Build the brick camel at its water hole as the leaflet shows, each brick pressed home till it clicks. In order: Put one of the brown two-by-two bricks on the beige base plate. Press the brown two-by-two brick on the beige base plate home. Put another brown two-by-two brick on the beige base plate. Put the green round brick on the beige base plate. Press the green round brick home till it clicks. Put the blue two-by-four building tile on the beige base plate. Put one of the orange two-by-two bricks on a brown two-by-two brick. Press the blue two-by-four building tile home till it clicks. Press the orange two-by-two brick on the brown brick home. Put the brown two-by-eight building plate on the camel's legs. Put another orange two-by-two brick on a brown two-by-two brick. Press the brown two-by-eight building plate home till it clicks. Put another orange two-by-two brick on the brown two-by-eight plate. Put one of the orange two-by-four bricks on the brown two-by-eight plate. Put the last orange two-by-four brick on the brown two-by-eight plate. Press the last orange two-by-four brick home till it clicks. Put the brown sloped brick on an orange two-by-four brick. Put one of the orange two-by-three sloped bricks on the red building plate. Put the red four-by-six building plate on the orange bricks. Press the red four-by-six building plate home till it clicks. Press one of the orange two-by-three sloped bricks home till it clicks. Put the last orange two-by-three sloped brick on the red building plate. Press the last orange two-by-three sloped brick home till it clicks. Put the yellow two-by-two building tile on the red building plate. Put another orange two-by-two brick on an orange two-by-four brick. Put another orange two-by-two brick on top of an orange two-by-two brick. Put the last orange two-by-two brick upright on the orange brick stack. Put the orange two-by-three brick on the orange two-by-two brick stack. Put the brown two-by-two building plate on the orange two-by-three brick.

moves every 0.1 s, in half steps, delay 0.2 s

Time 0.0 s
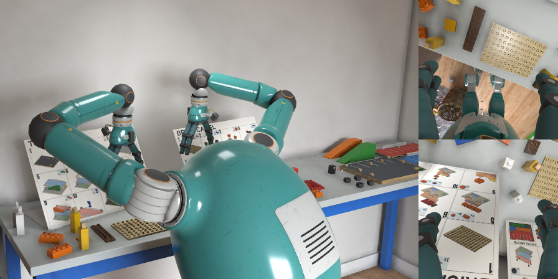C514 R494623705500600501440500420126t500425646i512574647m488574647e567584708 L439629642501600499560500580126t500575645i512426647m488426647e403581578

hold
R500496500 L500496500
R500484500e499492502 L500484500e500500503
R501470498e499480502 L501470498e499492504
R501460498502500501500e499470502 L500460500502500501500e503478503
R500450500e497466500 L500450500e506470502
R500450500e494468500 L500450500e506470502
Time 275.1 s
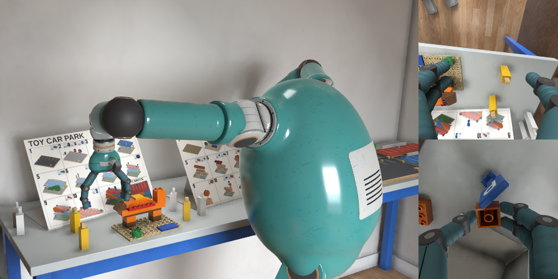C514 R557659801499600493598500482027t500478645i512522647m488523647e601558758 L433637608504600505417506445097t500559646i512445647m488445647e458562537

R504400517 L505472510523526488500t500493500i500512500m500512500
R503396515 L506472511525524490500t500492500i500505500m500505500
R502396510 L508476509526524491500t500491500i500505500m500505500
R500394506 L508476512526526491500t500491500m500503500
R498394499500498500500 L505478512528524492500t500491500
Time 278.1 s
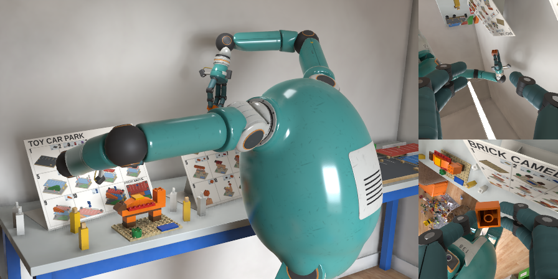C514 R503590721481590461533543584027t500478645i512522647m488523647e589536752 L449608635558497581422470555058t500538646i512463647m488463647e458581534

R457498431495474524500 L513492522537496506500
R457500431495472524500 L513494522536496504500
R455498430495474524500 L513492522536494504500
R454500428496476526500e456504493 L513492522536492504500e501546517
R452500424498476527500 L514492523536492504500
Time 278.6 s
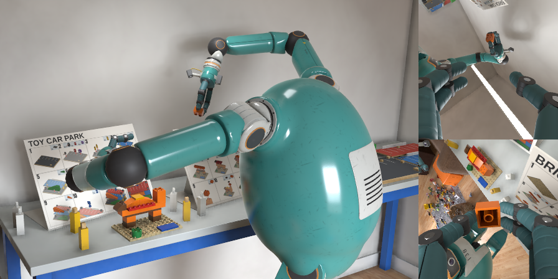C514 R491589701473583451499551586027t500478645i512522647m488523647e579537751 L452606641556472578422450538058t500538646i512463647m488463647e459595538

R450498420498476527500 L516490524536490504500
R447498417496476529500 L515490526534488503500
R445498413498478527500e438508480 L516490527534488503500
R449498419498482524500e437504475 L516488527533488502500
R457496431500486521500 L516488527530488502500
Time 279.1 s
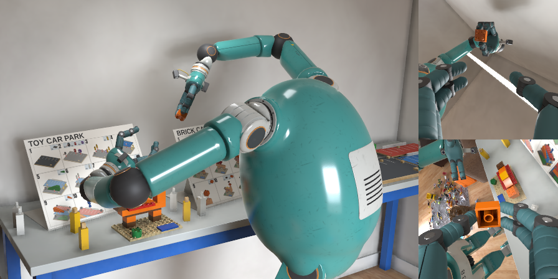C514 R478589681465575443470549582027t500478645i512522647m488523647e563539747 L456603647551452571422439514058t500538646i512463647m488463647e460609544

R466502447500490516500 L515492526526488501500
R476496463499494510500 L514490520520490501500
R486500480499496504500 L508494512511494499500
L503498505
R500500500499500502500 L502500501500500500500
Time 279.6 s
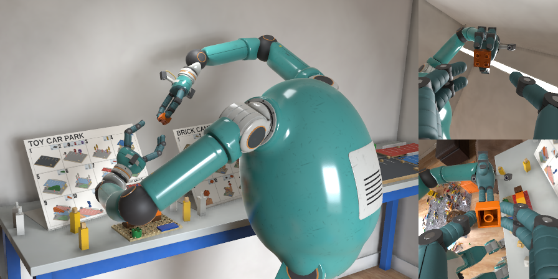C514 R468588665461569439455543578027t500478645i512522647m488523647e552540743 L460599653545436563423437490058t500538646i512463647m488463647e464620551

hold
L500500500
hold
hold
L506496505
L511490512
